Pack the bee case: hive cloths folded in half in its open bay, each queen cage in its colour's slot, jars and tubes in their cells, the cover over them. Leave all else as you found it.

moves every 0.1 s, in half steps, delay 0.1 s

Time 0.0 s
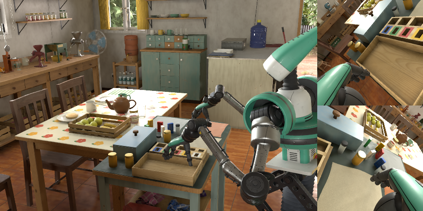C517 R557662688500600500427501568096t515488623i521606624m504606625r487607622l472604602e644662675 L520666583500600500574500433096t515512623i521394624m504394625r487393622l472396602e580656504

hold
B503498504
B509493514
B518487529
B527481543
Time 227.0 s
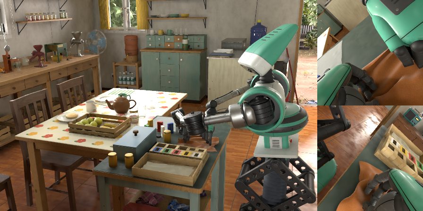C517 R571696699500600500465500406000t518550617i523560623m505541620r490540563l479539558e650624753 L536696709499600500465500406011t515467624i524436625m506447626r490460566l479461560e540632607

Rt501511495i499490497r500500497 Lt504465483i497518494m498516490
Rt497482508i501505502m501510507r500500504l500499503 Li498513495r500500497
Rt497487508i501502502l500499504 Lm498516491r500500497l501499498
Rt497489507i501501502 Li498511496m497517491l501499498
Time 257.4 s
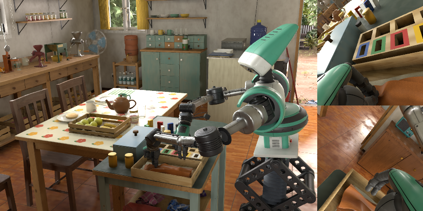C517 R527671608500600500465500406041t515519624i524575625m506575625r490540566l478539559e578626702 L491692625500600500516500401000t516460625i524452625m506451626r490459558l479460553e545625539

L497496499r500499498l500499498
L490492498
L483490497
L479494497r499499499l500499499
L479498497
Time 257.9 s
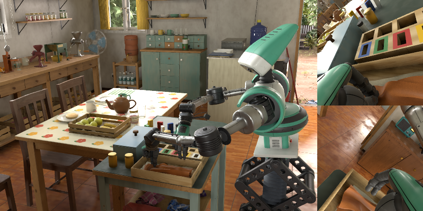C517 R527671608500600500465500406041t515519624i524575625m506575625r490540566l478539559e578626702 L489691624500600500516500401000t516460625i524452625m506451626r490458557l478459551e544625540

L479500497r499499499
L483500497
Lr500499500
hold
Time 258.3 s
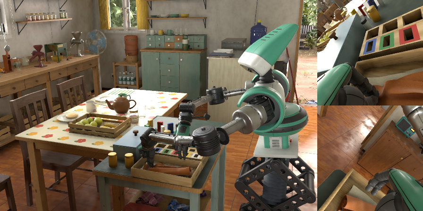C517 R527671608500600500465500406041t515519624i524575625m506575625r490540566l478539559e578626702 L484691624500600500516500401000t516460625i524452625m506451626r489458556l478458551e544626541

hold
R502518499m500501500
R502536499t500499500i500501500
R504548498
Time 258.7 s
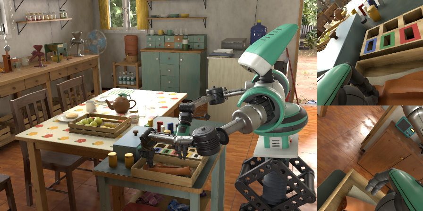C517 R527674607500600500465500406041t515519624i524575625m506575625r490540566l478539559e579628701 L485691624500600500516500401000t516460625i524452625m506451626r490457556l478458551e544626541

R504548498
R504548498
R504542498
R502526499
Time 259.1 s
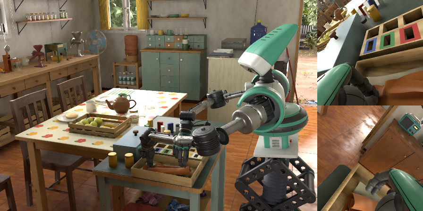C517 R528684607500600500465500406043t515518624i524576625m506576625r490540566l478539559e580633701 L485691624500600500516500401000t516460625i524452625m506451626r490457556l478458551e544626541

hold
hold
hold
R503510501
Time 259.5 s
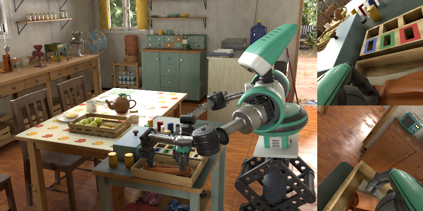C517 R528686607500600500465500406043t515518624i524576625m506576625r490540566l478539559e580633700 L485691624500600500516500401000t516460625i524452625m506451626r490457556l478458551e544626541

R505520502e501502502
R505522502
R503514501
hold
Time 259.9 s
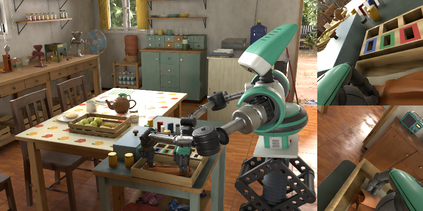C517 R529690607500600500465500406043t515518624i524576625m506576625r490540566l478539559e581634701 L485691624500600500516500401000t516460625i524452625m506451626r490457556l478458551e544626541

R502502499
hold
Rt500505500i500495500m500495500
hold
Ri500495500m500495500
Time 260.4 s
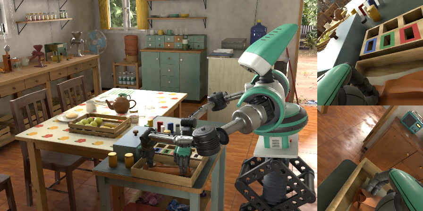C517 R529690607500600500465500406036t515521624i524572625m506572625r490540566l478539559e581634701 L485691624500600500516500401000t516460625i524452625m506451626r490457556l478458551e544626541

Rt500504500i500495500m500495500
Ri500495500m500495500
Rt500503500i500495500m500495500
Rt500504500i500495500m500495500
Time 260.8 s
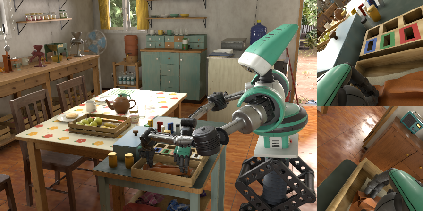C517 R529690607500600500465500406027t515525624i524566625m506567625r490540566l478539559e581634701 L485691624500600500516500401000t516460625i524452625m506451626r490457556l478458551e544626541

Ri500495500m500495500
Rt500504500i500495500m500495500
Rt500504500i500495500m500495500
Rt500504500i500495500m500494500
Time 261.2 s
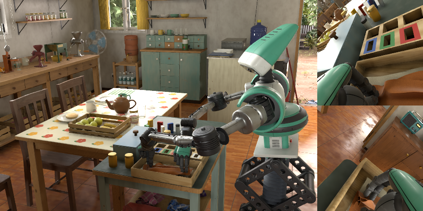C517 R529690607500600500465500406017t515529624i524561625m506561626r490540566l478539559e581634701 L485691624500600500516500401000t516460625i524452625m506451626r490457556l478458551e544626541

Rt500504500i500495500m500494500
Rt500504500i500495500m500494500
Rt499505500i500494500m500494500
Rt499505500i500494500m500494500
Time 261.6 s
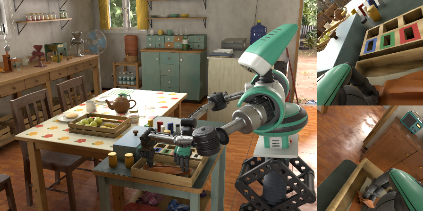C517 R529690607500600500465500406008t515532625i524556626m507554626r490540566l478539559e581634701 L485691624500600500516500401000t516460625i524452625m506451626r490457556l478458551e544626541

Rt500506500i499493499m500493499
Rt500508499i499492498m500493499
Rt501510497i498494498m499494497
Rt503525491i496488495m498488493r500501498l501500498
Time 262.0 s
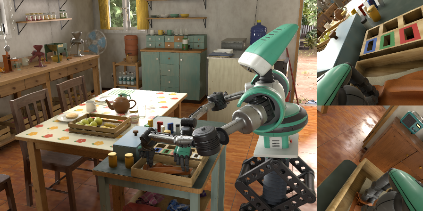C517 R529690607500600500465500406003t515533626i525551626m507551627r490540566l478539559e581634701 L485691624500600500516500401000t516460625i524452625m506451626r490457556l478458551e544626541

Rt505537483i494482492m497482489r500500497
Rt505539480i494481491m497480488l501500497
Rr500500497
Rr500500497l501500498
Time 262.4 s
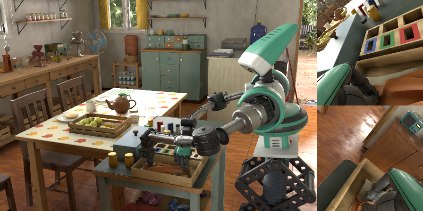C517 R529690607500600500466500406000t515536625i524548625m507549626r490540562l479539556e581634701 L485691624500600500516500401000t516460625i524452625m506451626r490457556l478458551e544626541

Rl500500498
Rt505538481r500500497l500500498
Rl500500498
Rr500501497l500501498
R501494502l500501498
R501484502r500501498l500501498
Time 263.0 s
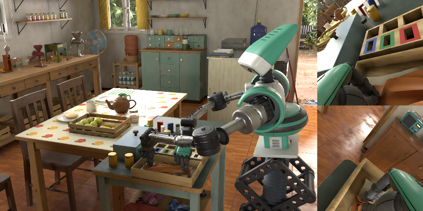C517 R529690607500600500466500406000t515537625i524548625m507549626r490540558l479540553e581634701 L485691624500600500516500401000t516460625i524452625m506451626r490457556l478458551e544626541

R500474504r500501498
R500468504l500501499
R501466506r500501499l500501499
R501466506r499502499
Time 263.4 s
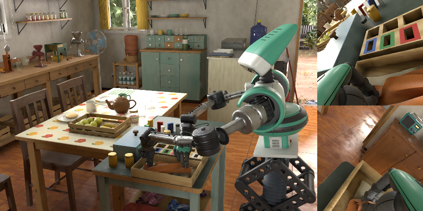C517 R529684608500600500466500406000t515537625i524548625m507549626r490541556l478541551e580632702 L485691624500600500516500401000t516460625i524452625m506451626r490457556l478458551e544626541

R501468506
R501470506
R500476504
hold
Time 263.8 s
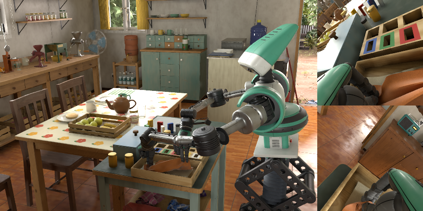C517 R528678610500600500465500406000t515537625i524548625m507549626r490543556l478542551e580629704 L485691624500600500516500401000t516460625i524452625m506451626r490457556l478458551e544626541

hold
L498500501
hold
R504498498 L498488501
R504496498 L502470499501502502500e499484494
R504494500 L504454500501504502500e498478492
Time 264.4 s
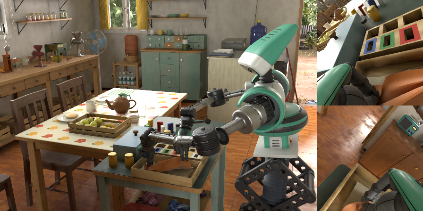C517 R529678610500600500466500406000t515537625i524548625m507549626r490543556l478542551e580629704 L485690624500600500516500401000t516460625i524452625m506451626r490457556l478458551e544625541

R503494501 L504448500500504500500
R504492503 L508444503500504500500
R502490504m497481488 L508442503500506500500
R503490505 L511438504500506500500
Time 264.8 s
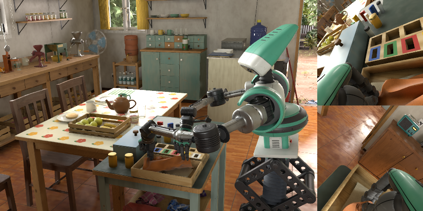C517 R529676610500600500466500406000t516537625i524548625m507549626r490543556l478542551e580629705 L486679624499600500513500401000t516460625i524452625m506451626r490457556l478458551e544621539

R503488507 L513438505500506500500
R504484509 L514436506500506500500
R505482511 L515438508499506498500
R508482512 L514438511499508498500
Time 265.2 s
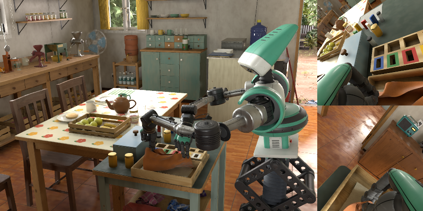C517 R530674611500600500466500406000t516537625i524548625m507549626r490543556l478542551e580628707 L488666625499600501509501400000t516460625i524452625m506451626r490457556l478458551e544618538

R509480514e503484516 L516440515500508500500e494478505
R510476515 L518442518500508500500
R512474516 L520446519500508500500
R516474519 L521448521500510500500
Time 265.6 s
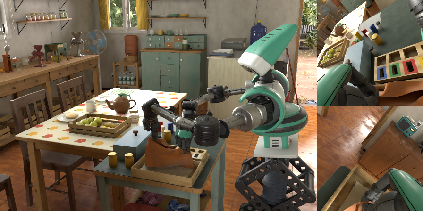C517 R532669614500600500466500406000t516537625i524548625m507549626r490543556l478542551e581625710 L492654628500600500504500400000t516460624i524452625m506451626r490457556l478458551e542614540

R517472521 L521450521500508500500
R517470521 L522454523499508498500
R517470521 L522458523499508498500
R513478518 L515468517500506500500
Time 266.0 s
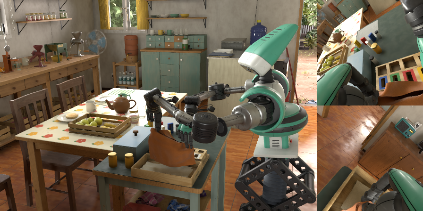C517 R535664618500600500465500406000t516537625i524548625m507549626r490543556l478542551e583623715 L496644633500600500497500400000t516460624i524452625m506451626r490457556l478458551e541611543

L509486509
R501498502
hold
hold
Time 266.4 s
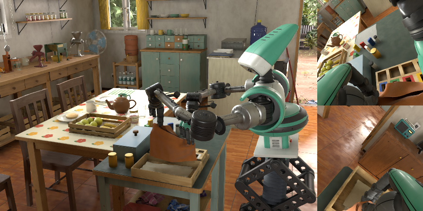C517 R536662620500600500465500406000t516537625i524548625m507549626r490543556l478542551e584622716 L498641635500600500496500400000t516460624i524452625m506451626r490457556l478458551e540611543

hold
hold
hold
hold
